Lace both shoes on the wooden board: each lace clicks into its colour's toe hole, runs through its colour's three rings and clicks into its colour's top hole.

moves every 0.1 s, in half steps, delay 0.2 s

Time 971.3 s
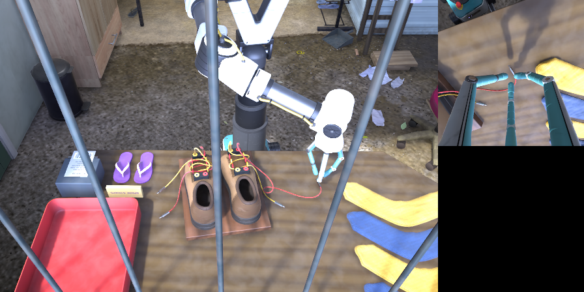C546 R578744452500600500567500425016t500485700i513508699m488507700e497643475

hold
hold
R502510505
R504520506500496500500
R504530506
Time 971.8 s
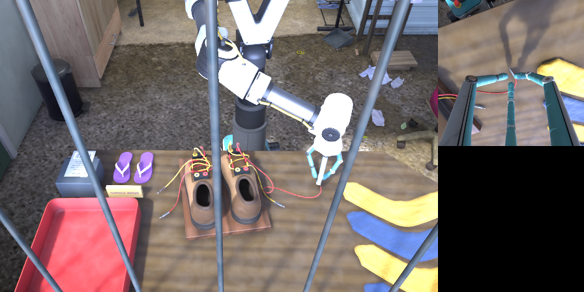C546 R578745452500600500567500425016t500485700i513508699m488507700e497644475

R503530503
R501528503
R501522503
R501514503
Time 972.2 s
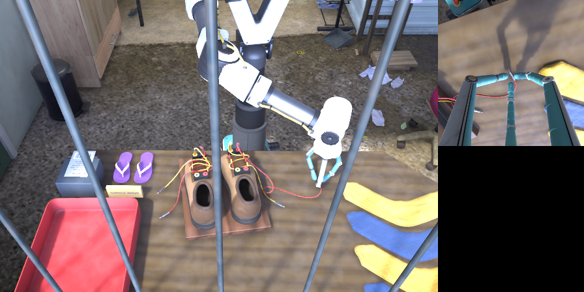C546 R579750452500600500568500427016t500485700i513508699m488507700e498647476

hold
hold
Rt500503500i498499500m502499500
Rt500505500i496498500m504498500
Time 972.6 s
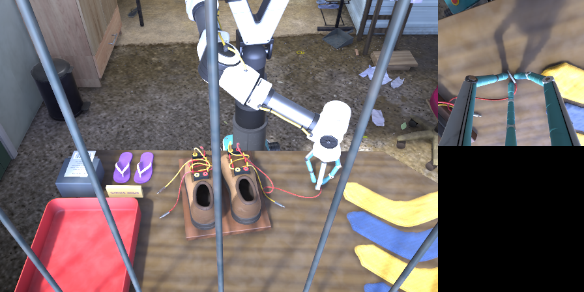C546 R579752452500600500568500427016t500485700i513508699m488507699e499648476

Rt500505500i496498500
Rt500505500i496498500m504498500
Rt500505500i500499500m504498500
Rt500505500m504497500
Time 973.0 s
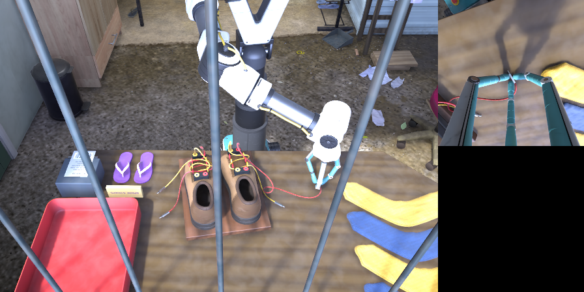C546 R579752452500600500568500427008t500490700i510506700m491505700e499648476

Rt500506500m505497500
R502502501m505497500
Rt500504498i495497498m504498498
Rt500507496i490494496m509495495
